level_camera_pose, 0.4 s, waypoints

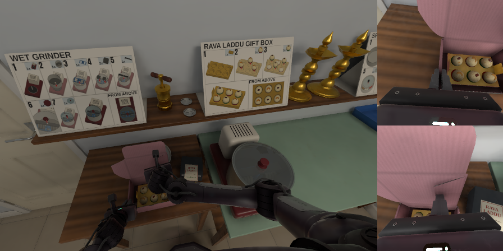R -147 648 349, -22 72 66, 95 0 32, 0. L -277 732 212, -13 74 66, 98 0 19, 6. Base. Head -9 46. Camera 1602, 0 72 69, 100 0 0
R463662337478572566595500532000 L431683303487574566598500519006 B500500500 E500500

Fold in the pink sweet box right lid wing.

R468660324477572566595501532025 L431683303488574566598500518022
